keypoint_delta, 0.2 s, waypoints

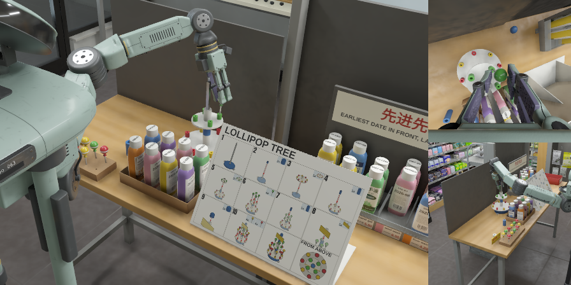R 50 720 1355, 29 94 -18, 61 -33 -72, 31. Base. Camera 946, 2 55 83, 100 -4 0

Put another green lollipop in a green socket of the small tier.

R499495500495504506505498495 B500500500
